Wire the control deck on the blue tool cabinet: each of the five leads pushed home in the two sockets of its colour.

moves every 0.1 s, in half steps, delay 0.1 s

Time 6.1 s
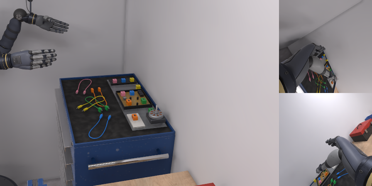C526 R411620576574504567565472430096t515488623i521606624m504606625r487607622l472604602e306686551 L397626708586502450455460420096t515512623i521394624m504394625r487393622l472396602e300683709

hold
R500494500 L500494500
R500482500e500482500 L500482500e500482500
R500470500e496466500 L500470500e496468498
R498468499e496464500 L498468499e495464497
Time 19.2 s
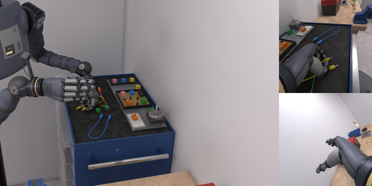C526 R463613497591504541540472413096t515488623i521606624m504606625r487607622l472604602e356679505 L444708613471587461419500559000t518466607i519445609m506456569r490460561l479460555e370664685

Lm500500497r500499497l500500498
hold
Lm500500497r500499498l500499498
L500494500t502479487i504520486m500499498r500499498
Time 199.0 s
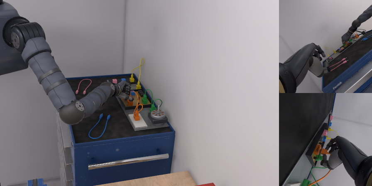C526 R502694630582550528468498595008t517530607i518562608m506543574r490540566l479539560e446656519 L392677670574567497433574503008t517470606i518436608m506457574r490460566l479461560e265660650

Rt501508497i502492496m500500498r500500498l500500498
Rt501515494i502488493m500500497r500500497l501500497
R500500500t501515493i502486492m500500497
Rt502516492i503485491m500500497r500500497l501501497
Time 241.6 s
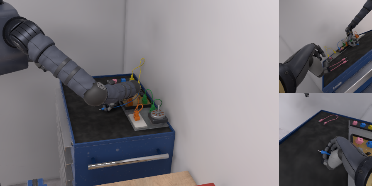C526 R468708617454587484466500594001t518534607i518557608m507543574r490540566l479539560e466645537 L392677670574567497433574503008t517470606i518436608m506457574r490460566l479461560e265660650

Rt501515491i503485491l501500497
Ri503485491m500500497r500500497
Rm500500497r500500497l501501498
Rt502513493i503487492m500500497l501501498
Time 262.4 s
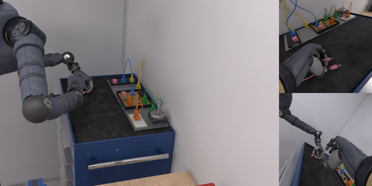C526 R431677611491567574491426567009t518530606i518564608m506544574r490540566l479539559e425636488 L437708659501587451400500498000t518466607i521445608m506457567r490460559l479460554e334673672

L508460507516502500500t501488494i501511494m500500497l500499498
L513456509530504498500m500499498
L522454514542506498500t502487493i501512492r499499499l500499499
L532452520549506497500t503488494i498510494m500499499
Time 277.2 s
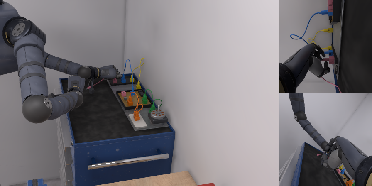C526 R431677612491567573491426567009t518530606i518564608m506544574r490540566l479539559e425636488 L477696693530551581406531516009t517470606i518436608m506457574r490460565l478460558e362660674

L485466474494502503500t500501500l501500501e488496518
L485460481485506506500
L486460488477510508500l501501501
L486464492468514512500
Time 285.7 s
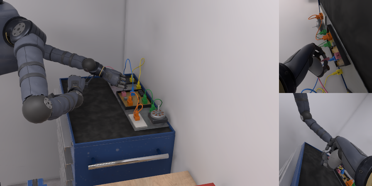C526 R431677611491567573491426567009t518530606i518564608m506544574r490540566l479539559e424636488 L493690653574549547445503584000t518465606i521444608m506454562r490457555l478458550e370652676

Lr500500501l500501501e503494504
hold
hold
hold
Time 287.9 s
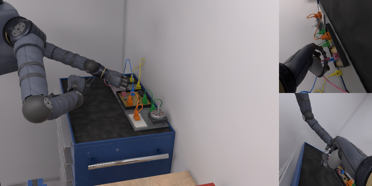C526 R431677612491567573491426567009t518530606i518564608m506544574r490540566l479539559e424636488 L495692654574549547445503584000t518465606i521445608m506455563r490457556l478458551e373649676

L498506499
hold
hold
Lt503489495
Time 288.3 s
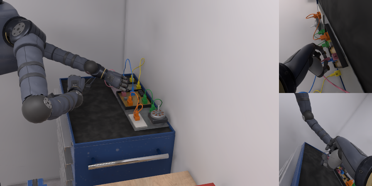C526 R431677611491567573491426567009t518530606i518564608m506544574r490540566l479539559e424636488 L495693653574549547445503584000t518465606i521445608m506455563r490457556l478458551e373650675

hold
hold
hold
hold
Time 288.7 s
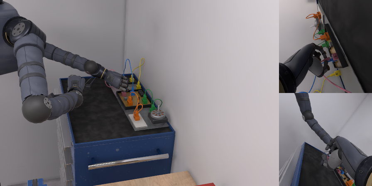C526 R431677612491567573491426567009t518530606i518564608m506544574r490540566l479539559e424636488 L495693653574549547445503584000t518465606i521445608m506455563r490457556l478458551e373650675

hold
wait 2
L497502501t504490494
L496504500t504490495i499509495
L494504499i499509494
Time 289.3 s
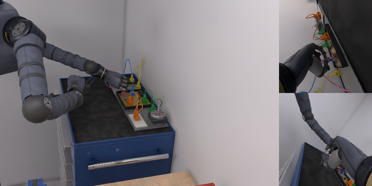C526 R431677611491567574491426567009t518530606i518564608m506544574r490540566l479539559e424636488 L495693654574549547445503584000t519465606i521445608m506455563r490457556l478458551e373650675

L492504498t503488494i500510494
L493504496t503487493
L495504497t503485492i502512493
L497506496t503484491i503513492
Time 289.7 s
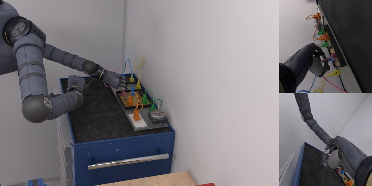C526 R431677612491567573491426567009t518530606i518564608m506544574r490540566l479539559e424636488 L493693653574549547445503584000t519465606i519445608m506455563r490457556l478458551e372651675

L499506497t503483490i503515490
Li502516489
Li503515490
hold
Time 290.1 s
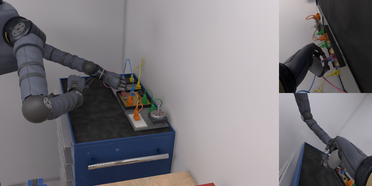C526 R431677612491567573491426567009t518530606i518564608m506544574r490540566l479539559e424636488 L493694653574549547445503584000t519465606i519444608m506455563r490457556l478458551e372651675

hold
hold
L498506499t504476484i505521483
L498510499t504472480i506524479
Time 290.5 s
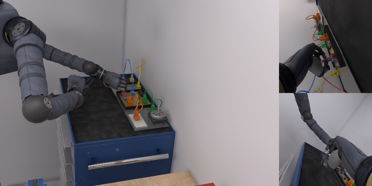C526 R431677612491567573491426567009t518530606i518564608m506544574r490540566l479539559e424636488 L493694653574549547445503584000t519465606i519444608m506455563r490457556l478458551e372651675

L500512500t505471478i507526477
L499514502
L499518502
L499520502
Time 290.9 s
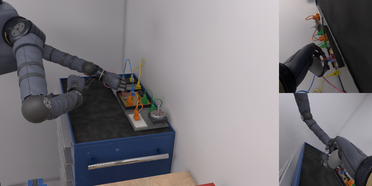C526 R431677611491567574491426567009t518530606i518564608m506544574r490540566l479539559e424636488 L493695653574548547445503584000t518464606i518444608m506455563r490457556l478458551e371652675

L499520502
L499518502
L501518503497500501500
hold
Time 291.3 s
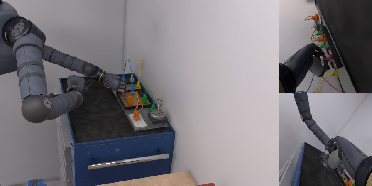C526 R431677611491567574491426567009t518530606i518564608m506544574r490540566l479539559e424636488 L493696653574548547446503584000t518464606i518444608m506455563r490457556l478458551e371652674

hold
hold
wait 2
L499512502t503484491i504516490
L500506500t500501500i500501500
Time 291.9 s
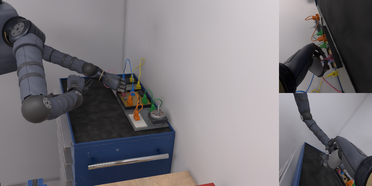C526 R431677611491567574491426567009t518530606i518564608m506544574r490540566l479539559e424636488 L493696653575548546446504584000t518464606i518444608m506455563r490457556l478458551e371652674

L500504500t500502500i500499500
L499500502t501502500i500497500
Lt501503500i500496500
L502498501t500506500i499493499m500501503r500501502l500501501
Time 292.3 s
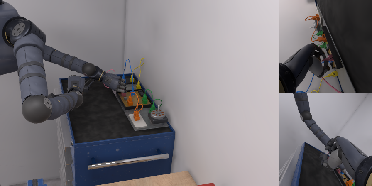C526 R431677611491567574491426567009t518530606i518564608m506544574r490540566l479539559e424636488 L492696653574549546445504584002t518466606i518442609m506455563r490457556l478458551e371652675

Lt499504500m500501506r500502505l501503503
Lt499501500i499497499m500500506r500501504l500501504
Lm500500506r500503504l501501503
Li500501500m500500505r500502504l500499504
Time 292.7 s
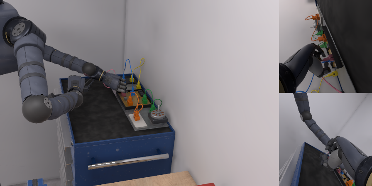C526 R431677611491567573491426567009t518530606i518564608m506544574r490540566l479539559e424636488 L493696653574549546445504584010t518471606i518435608m506456568r490458560l478460554e371652675

Lm500500504
Lr500500502
Lr500500502l500500501
Lm500500501
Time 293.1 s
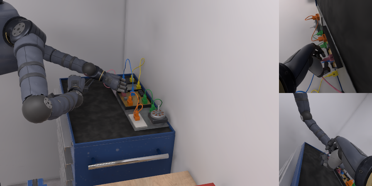C526 R431677612491567573491426567009t518530606i518564608m506544574r490540566l479539559e425636488 L493696653574549546445504584008t518470606i518436608m507456574r490461565l478460558e371652675

Lr500499502
L499498497l501501501
hold
L500500500
Ll500501501
hold
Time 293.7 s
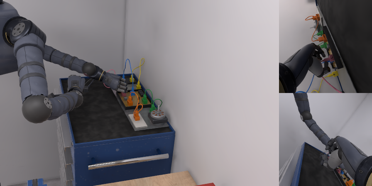C526 R431677612491567574491426567009t518530606i518564608m506544574r490540566l479539559e424636488 L493696653574549546445504584008t518470606i518436608m507456574r490460566l479461559e371652674

L491494495
L476482485e483504518
L461466475e476502528
L454452468e471504528
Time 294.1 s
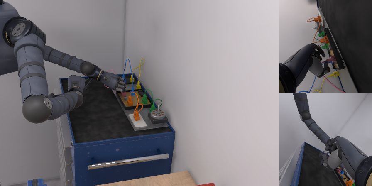C526 R431677611491567574491426567009t518530606i518564608m506544574r490540566l479539559e425636488 L489693651574549546445504584008t518470606i518436608m507456574r490460566l478461560e369653676

L451442460e474504522
L450434450e480504516
L450434446e488504509
L454442446e495504502
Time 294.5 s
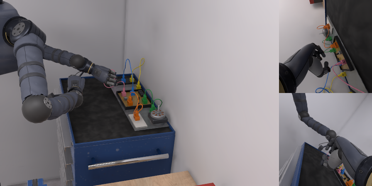C526 R431677612491567574491426567009t518530606i518564608m506544574r490540566l479539559e424636488 L478680641574549546446504584008t518470606i518436608m507456574r490460566l478461560e364654681

L462454452e497504496
L472468464
L482482479
L491490488
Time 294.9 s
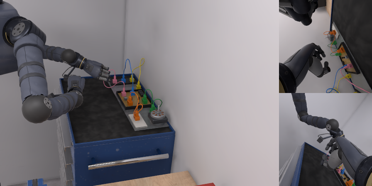C526 R431677611491567574491426567009t518530606i518564608m506544574r490540566l479539559e424636488 L471670631574549546445504584008t518470606i518436608m507456574r490460566l478461560e363654681

L495496493
L497498496
L499498497
hold
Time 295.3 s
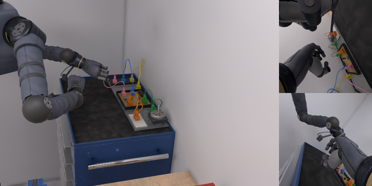C526 R431677612491567573491426567009t518530606i518564608m506544574r490540566l479539559e424636488 L470670630574549546445504584008t518470606i518436608m507456574r490460566l478461560e363655681

L500500500
hold
hold
hold
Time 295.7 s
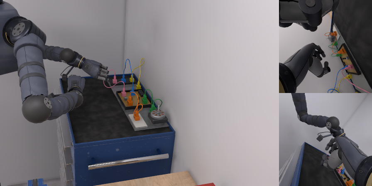C526 R431677612491567574491426567009t518530606i518564608m506544574r490540566l479539559e424636488 L470669630574549546445504584008t518470606i518436608m507456574r490460566l478461560e363655680

hold
hold
hold
hold
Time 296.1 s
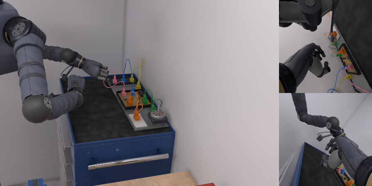C526 R431677611491567574491426567009t518530606i518564608m506544574r490540566l479539559e424636488 L470670630574549546445504584008t518470606i518436608m507456574r490460566l478461560e363655680

done
